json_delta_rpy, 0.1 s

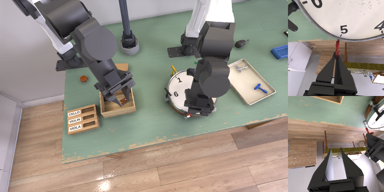R 408 -22 207, 55 36 -75, -53 85 1, 26. L 434 203 112, 52 -15 -84, 29 96 0, 6. Camera 596 39 612, -44 1 -90, 11 99 -4

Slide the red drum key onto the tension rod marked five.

{"left": {"position": {"x": -0.1, "y": 0.1, "z": -1.3}, "grip": 0.00}}
